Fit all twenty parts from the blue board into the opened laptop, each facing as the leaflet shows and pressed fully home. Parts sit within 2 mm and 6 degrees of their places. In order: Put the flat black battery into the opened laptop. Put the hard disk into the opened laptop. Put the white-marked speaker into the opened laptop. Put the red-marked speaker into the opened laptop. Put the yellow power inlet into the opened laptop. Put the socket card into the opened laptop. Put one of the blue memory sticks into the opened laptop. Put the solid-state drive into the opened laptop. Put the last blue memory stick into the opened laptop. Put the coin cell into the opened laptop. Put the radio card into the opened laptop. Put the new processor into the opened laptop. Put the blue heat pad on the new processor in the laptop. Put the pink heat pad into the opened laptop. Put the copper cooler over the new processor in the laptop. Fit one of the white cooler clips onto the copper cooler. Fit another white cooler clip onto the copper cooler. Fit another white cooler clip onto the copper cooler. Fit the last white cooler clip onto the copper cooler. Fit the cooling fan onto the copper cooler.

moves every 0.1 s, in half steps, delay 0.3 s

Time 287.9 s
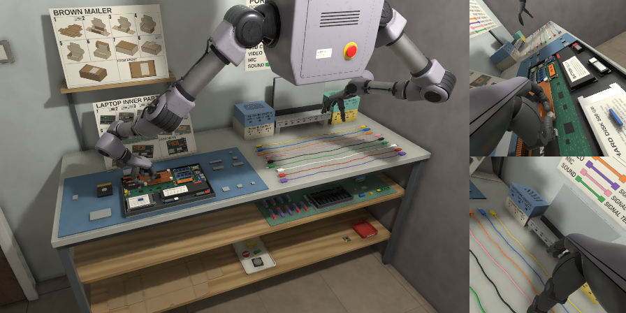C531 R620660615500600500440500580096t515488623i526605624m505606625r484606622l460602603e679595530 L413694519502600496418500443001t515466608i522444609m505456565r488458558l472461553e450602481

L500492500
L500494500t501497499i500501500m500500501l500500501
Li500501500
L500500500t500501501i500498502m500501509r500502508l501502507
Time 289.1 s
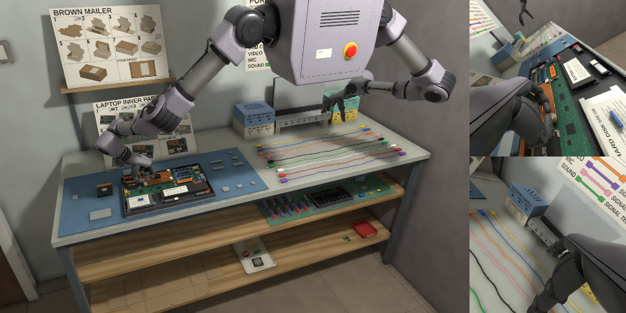C531 R620660615500600500440500580096t515488623i526605624m505606625r484606622l460602603e679595530 L413692519502600496418500443000t516462608i522445609m505456574r489460566l473462560e450601479

L500484500
hold
hold
hold
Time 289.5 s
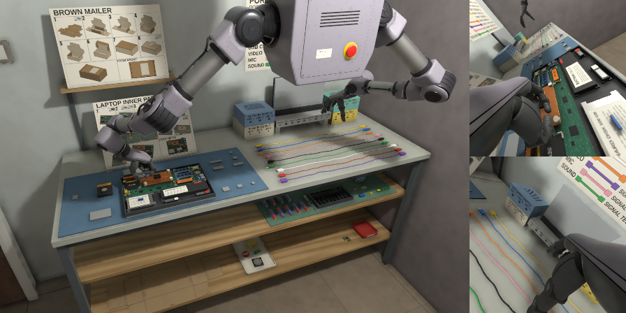C531 R620660615500600500440500580096t515488623i526605624m505606625r484606622l460602603e679595530 L413688519502600496418499443000t516462608i522445609m505456574r489460566l473462560e449599474

Lt500501501i500498502m500500501
Lt499508508i501488511m500499509
Lt499526516i502469517m500487534
Lt499539515i504457513m500459548
Lt500540507i503463503m500446540
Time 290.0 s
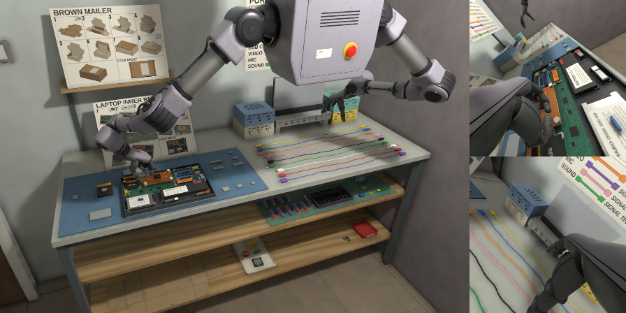C531 R620660615500600500440500580096t515488623i526605624m505606625r484606622l460602603e679595530 L413687519502600496418500443000t516463609i522444611m505456575r489460566l473462560e449599474

Lm500456518
Lt501513498i501493498
Lm500487499
hold
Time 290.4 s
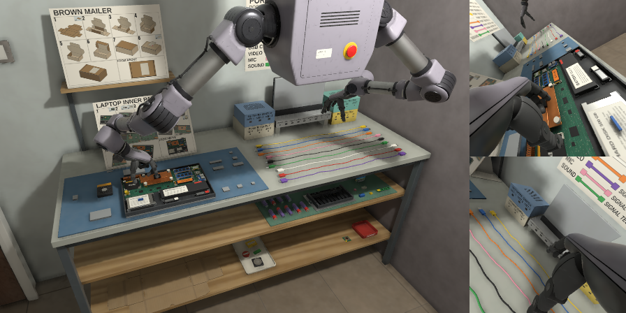C531 R620660615500600500440500580096t515488623i526605624m505606625r484606622l460602603e679595530 L413687519502600496418500443084t514504625i525399626m505413626r489460566l473462560e449599474

hold
L498496499500498500500t500496501i500504501m500506500
L496492498500492500500t500492501i499508501m500511500
L493490497500482500500t500489501i499510500m500512500
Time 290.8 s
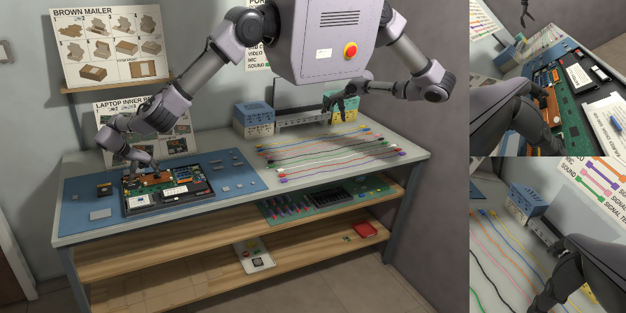C531 R620660615500600500440500580096t515488623i526605624m505606625r484606622l460602603e679595530 L413687519502600496418500443096t515512623i526395625m505395625r489460566l473462560e449599474

L489492495500474500500t500489501i499507499m500510500
L485496494498468499500t500489500m500505500
L483500493498464499500t500495500m500505500
L484500491499464502500t500496500i500503500m500504500
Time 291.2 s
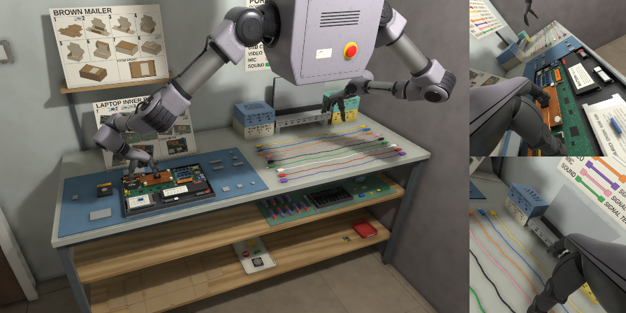C531 R620660615500600500440500580096t515488623i526605624m505606625r484606622l460602603e679595530 L412686519502600496423500436082t515503624i525406627m505406625r489460566l473462560e447596470

L484500491499462502500t500499500i500500499m500501500
L483500493500462500500t500494500i500502500m500501500r500500499l500500499
L483500495500462500500t499500500r500501500l500501500
L483500493500464500500t499500500i500502500l500501500
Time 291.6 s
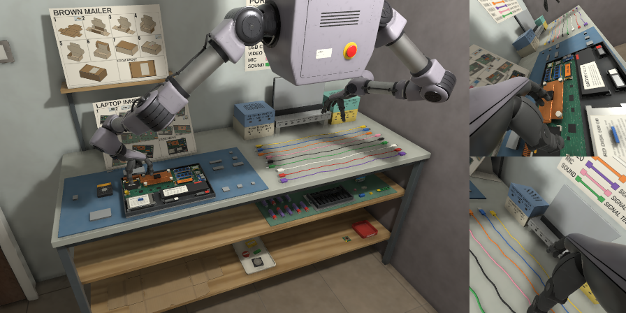C531 R620660615500600500440500580096t515488623i526605624m505606625r484606622l460602603e679595530 L408686517503600496443498418070t516495625i524410626m505412625r489460566l473462560e447592465

L482500490500462500500i500503500r500500501l500500501
L483500493499462502500i500502500
L483500493499464502500
L483500493499464502500
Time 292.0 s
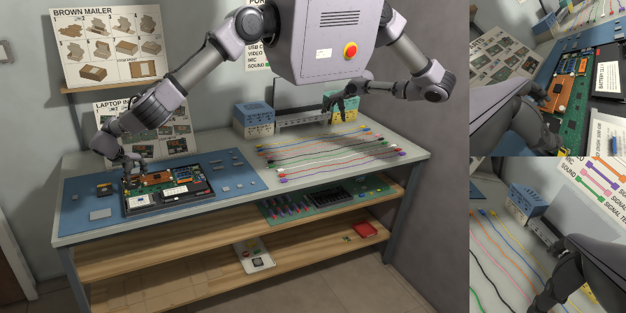C531 R620660615500600500440500580096t515488623i526605624m505606625r484606622l460602603e679595530 L405686516505600496468498405067t515493625i524411625m505412625r489460566l473463559e446588460

L483500493500462500500
L485500494500462500500
L483500493499462502500
L483500493499462502500
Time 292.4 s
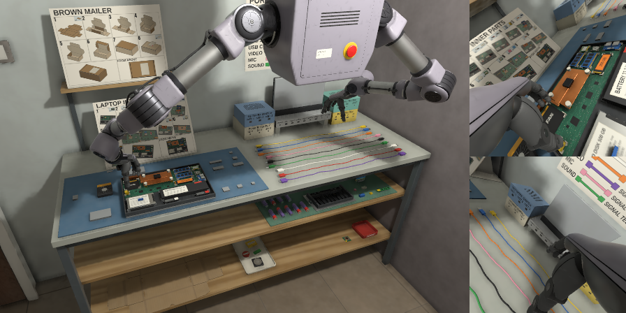C531 R620660615500600500440500580096t515488623i526605624m505606625r484606622l460602603e679595530 L401686514505600497496497400067t515494625i524413625m505412625r489460566l473462560e446585455

L484502491499462502500
L484502491499462502500
L483500493499464502500
L483500493499462502500
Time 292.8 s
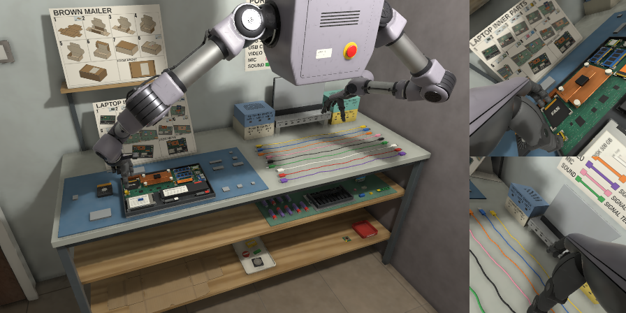C531 R620660615500600500440500580096t515488623i526605624m505606625r484606622l460602603e679595530 L397686513505600498525496403067t515494625i524413625m505412625r489460566l473462560e447583452

L483500493500462500500
L485502494500462500500
L483502493499460502500
L483502493499462502500
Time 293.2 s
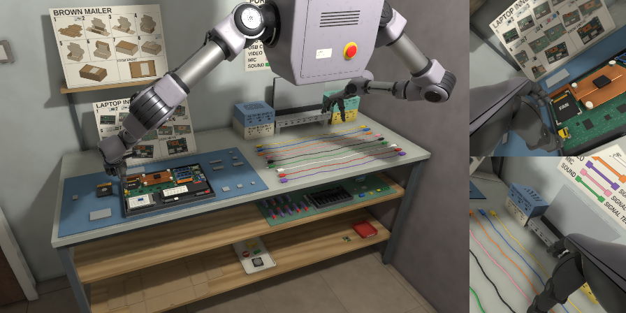C531 R620660615500600500440500580096t515488623i526605624m505606625r484606622l460602603e679595530 L394685511505600499550496414067t515494625i524413625m505412625r489460566l473462560e451586449

L483502493499462502500
L482500492499460502500
L483500493499462502500
L483502493499462502500
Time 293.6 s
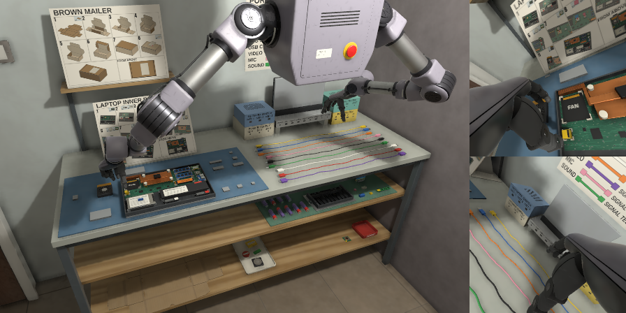C531 R620660615500600500440500580096t515488623i526605624m505606625r484606622l460602603e679595530 L390686510506600499572496431067t515494625i524413625m505412625r489460566l473462560e456591448

L483502493499462502500
L483500493499462502500
L483500493499462502500
L483500493499462502500
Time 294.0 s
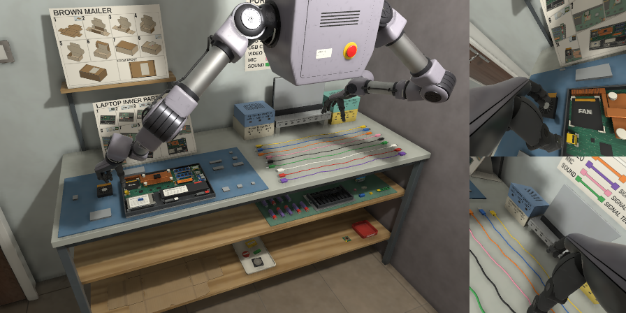C531 R620660615500600500440500580096t515488623i526605624m505606625r484606622l460602603e679595530 L387686508505600500589496454067t515494625i524413625m505412625r489460566l473462560e458594450

L483500493499462502500
L483500493499462502500
L483500493499462502500
L483500493497462501500
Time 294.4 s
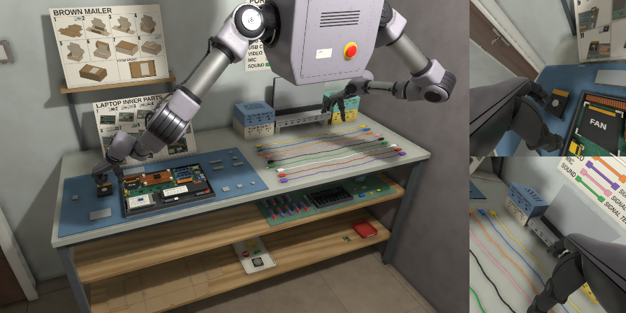C531 R620660615500600500440500580096t515488623i526605624m505606625r484606622l460602603e679595530 L383686507503600501598497481067t515494625i524413625m505412625r489460566l473462560e459598453

L483500493497462501500
L485500496499462502500
L485502494499464502500
L487508494497470501500
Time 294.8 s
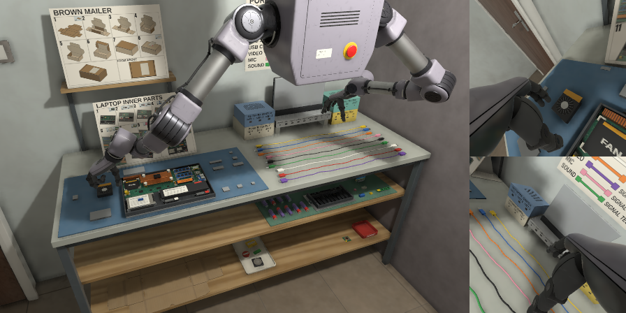C531 R620660615500600500440500580096t515488623i526605624m505606625r484606622l460602603e679595530 L379686505502600501600498510067t515494625i524413625m505412625r489460566l473462560e459601458

L491516496497478501500
L496518500499488502500
L498516499
L498510499
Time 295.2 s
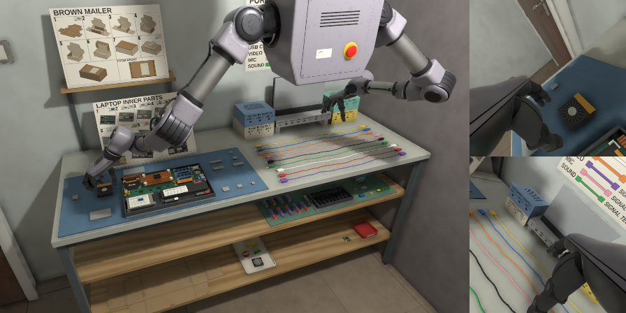C531 R620660615500600500440500580096t515488623i526605624m505606625r484606622l460602603e679595530 L376687504501600501594499534067t515494625i524413625m505412625r489460566l473462560e459605466

L500504500498498499500
hold
L500500500500500500500
hold
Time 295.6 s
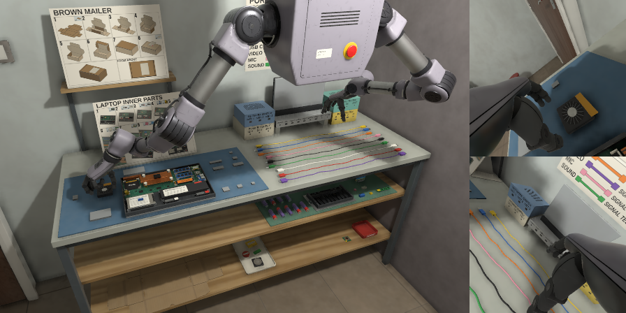C531 R620660615500600500440500580096t515488623i526605624m505606625r484606622l460602603e679595530 L376690504501600501593499537067t515494625i524413625m505412625r489460566l473462560e460607469

hold
hold
hold
hold
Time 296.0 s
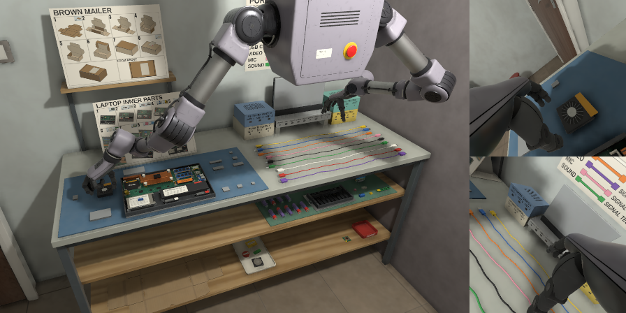C531 R620660615500600500440500580096t515488623i526605624m505606625r484606622l460602603e679595530 L376690504501600501593499537067t515494625i524413625m505412625r489460566l473462560e460607469

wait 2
L497506507
L494514515
L492520523
L491522522
L493522517
L496518509
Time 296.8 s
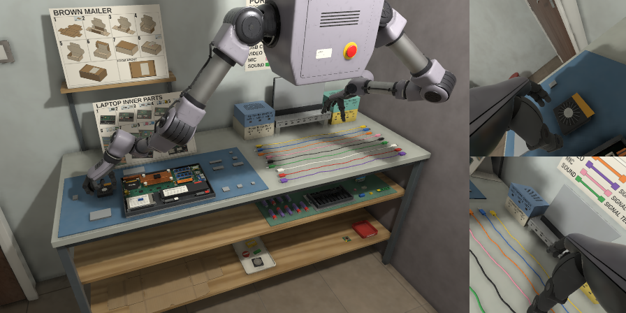C531 R620660615500600500440500580096t515488623i526605624m505606625r484606622l460602603e679595530 L375692506501600501593499537067t515494625i524413625m505412625r489460566l473462560e461609474

L501514503
L502510501
hold
hold
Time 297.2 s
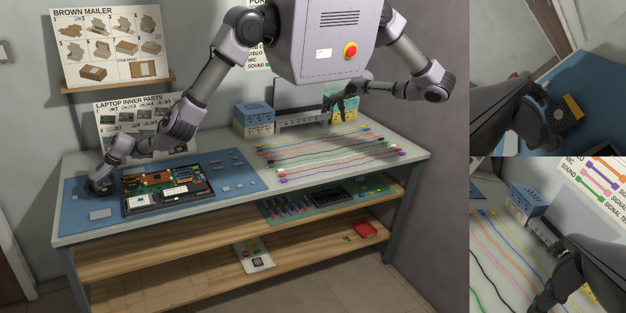C531 R620660615500600500440500580096t515488623i526605624m505606625r484606622l460602603e679595530 L374696509501600500593499537067t515494625i524413625m505412625r489460566l473462560e461611481

hold
Lt500498500i500504500m500504500
Lt500496500i500505500m500505500
Li500505500m500505500
Lt500496500i500505500m500505500
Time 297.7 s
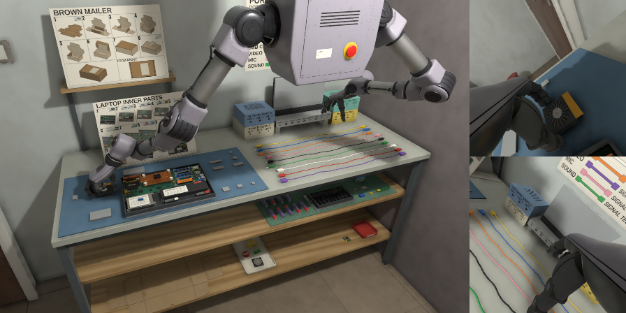C531 R620660615500600500440500580096t515488623i526605624m505606625r484606622l460602603e679595530 L374697509501600501593499537066t515493625i524413625m505413625r489460566l473462560e461611482

Lt500496500i500505500m500505500
Lt500496500i500505500m500505500
Lt500498500i500501500m500501500l500500499
Lt501492499i500503500m500503499r500500498l500500498
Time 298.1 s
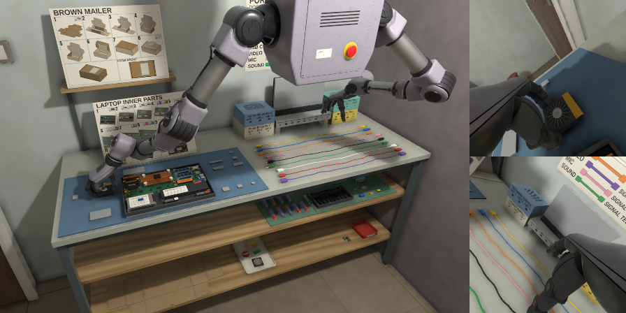C531 R620660615500600500440500580096t515488623i526605624m505606625r484606622l460602603e679595530 L374697509501600501593499537056t515490625i524419625m505419626r489460566l473462560e461611482

Lt501486499i500505500m500505499r500500497l500500497
Lt501485498i500506499m500506498
Lt501484498i499509499m500508498r500500497l500500497
Lr500500497
L501494498l500500498
L499480497r500500497l500500498
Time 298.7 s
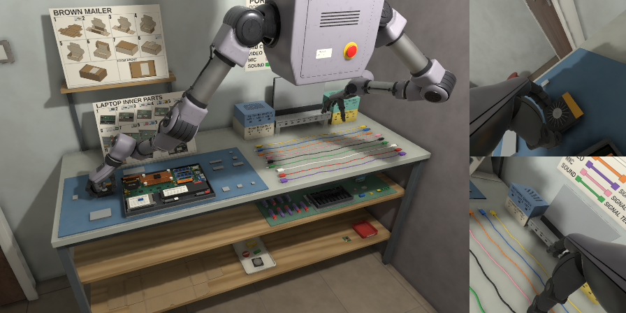C531 R620660615500600500440500580096t515488623i526605624m505606625r484606622l460602603e679595530 L374697509501600501593499537054t515488624i523420625m505420625r489460563l473462557e461611482

L497464497
L498456499m500508499r500499497l500499498
L502460501
L502472501
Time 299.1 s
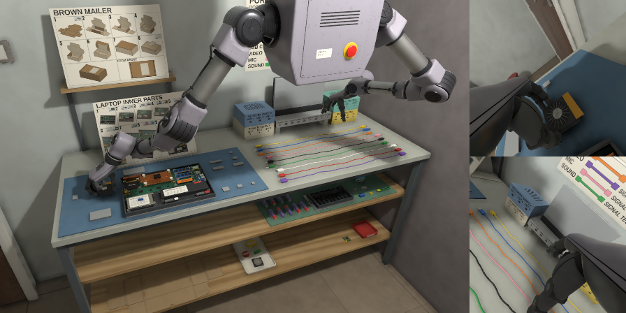C531 R620660615500600500440500580096t515488623i526605624m505606625r484606622l460602603e679595530 L374693508501600500593499537053t515488624i523420625m505420625r489460560l473462554e460610478

L500488500r500499498l500499498
hold
hold
L515500506
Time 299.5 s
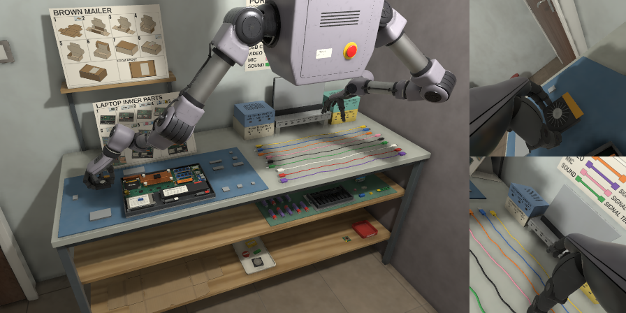C531 R620660615500600500440500580096t515488623i526605624m505606625r484606622l460602603e679595530 L374687508501600500593499537053t515488624i523420625m505420625r488459557l473461552e459607472

L534500512
L563500520
L583500525
L590502528501500498500
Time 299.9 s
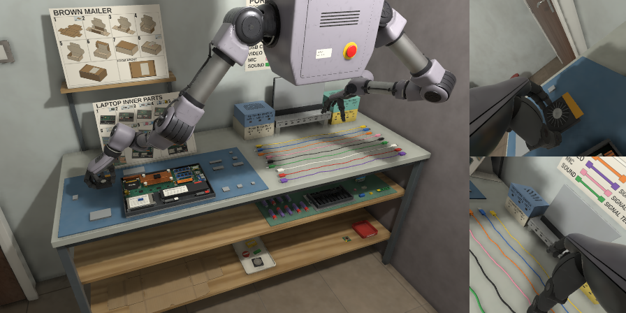C531 R620660615500600500440500580096t515488623i526605624m505606625r484606622l460602603e679595530 L377687510501600501593499537053t515488624i523420625m505420625r488458556l472461551e461608471

L582506526
L555508519
L530508511
L511504505
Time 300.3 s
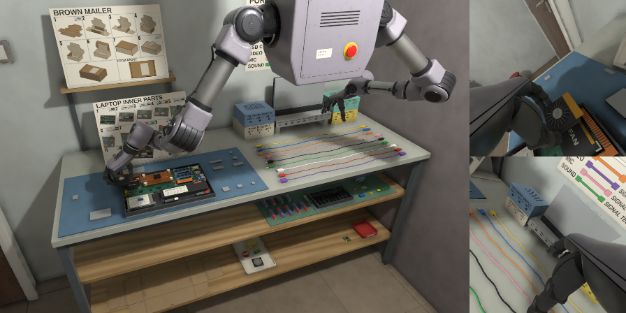C531 R620660615500600500440500580096t515488623i526605624m505606625r484606622l460602603e679595530 L395687515501600501593499537053t515488624i523420625m505420625r488458556l472461551e469612465

hold
hold
hold
hold
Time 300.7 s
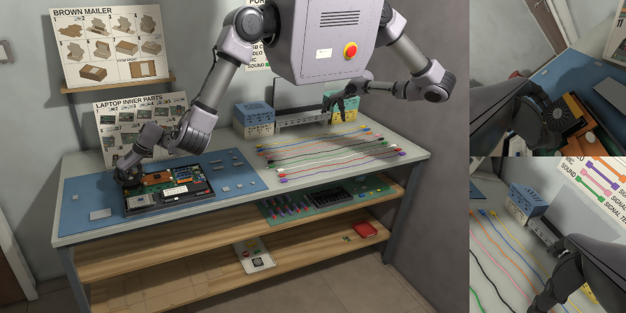C531 R620660615500600500440500580096t515488623i526605624m505606625r484606622l460602603e679595530 L399688517501600501593498537053t515488624i523420625m505420625r488458556l472461551e472613465

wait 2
L500504500
L501510498
L500512500
L500512500
L500512500
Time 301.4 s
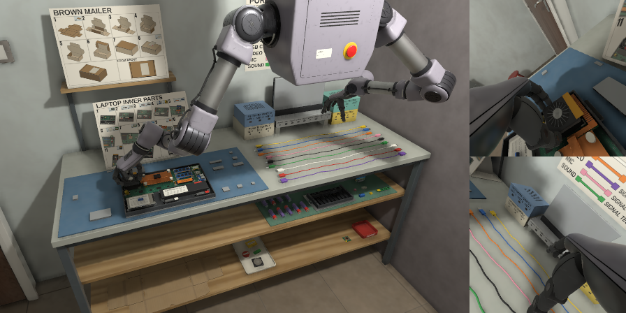C531 R620660615500600500440500580096t515488623i526605624m505606625r484606622l460602603e679595530 L399689517502600501593498537053t515488624i523420625m505420625r488458556l472461551e472613466

L500510500
L500508500
L500506500t500488499i500506499m500506499r500499500l500499500
Lt500496500i500502500m500502500
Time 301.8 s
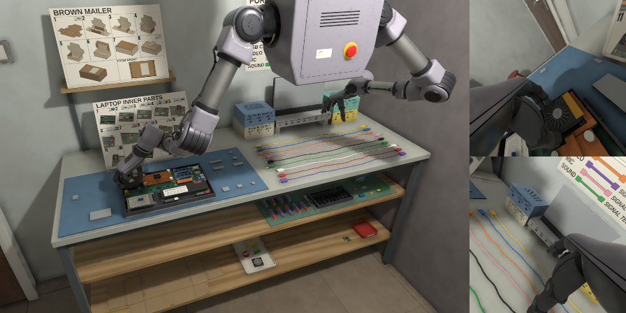C531 R620660615500600500440500580096t515488623i526605624m505606625r484606622l460602603e679595530 L399692517501600501593498537053t515488624i523420625m505420625r488458556l472461551e473614467

Lt501500500i500499500m500499500r500501500l500501500
Lt501500500r500501500l500501500
Lt500501500i500498500m500499500
Li500498500m500498500
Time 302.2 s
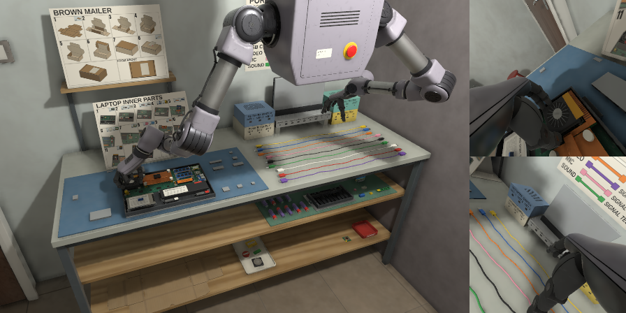C531 R620660615500600500440500580096t515488623i526605624m505606625r484606622l460602603e679595530 L399692517501600501593498537055t515490624i523421625m505420625r488457556l472460551e473615468

Lt500501500i500496500m500497500
hold
Li500495500m500497500
L498498499
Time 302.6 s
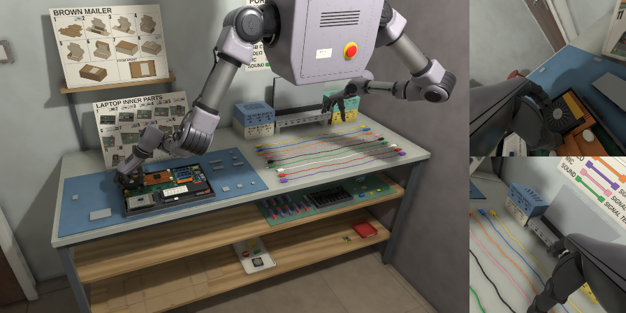C531 R620660615500600500440500580096t515488623i526605624m505606625r484606622l460602603e679595530 L399692517501600501593498537057t515491624i523420625m505418625r488458556l473461551e473615468

L498496499t500497500i500499500m500501500r500502510l500501509
L498492499t500494500m500506500
L499488502t500490500i500501500m500510500l500501507
L498488506t500489500m500510500
L496492509t500496500m500505500
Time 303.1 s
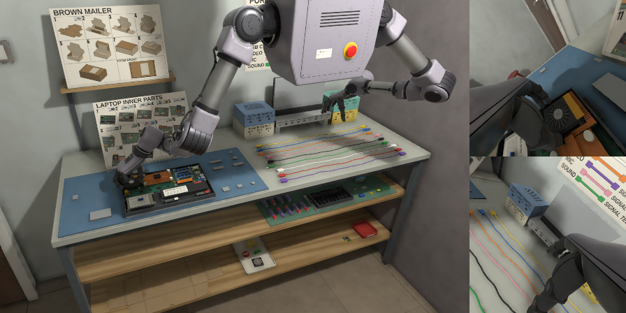C531 R620660615500600500440500580096t515488623i526605624m505606625r484606622l460602603e679595530 L399691517501600501593499537056t515489624i524418625m505419625r489460563l473462558e473614467

L494494513t500497500m500503500
L496498515t500501500i500501500m500500501
L496502514t500496499i500503500m500502499r500500499l500500499
L496506509t500499500i500501500m500501500r500499500l500500499
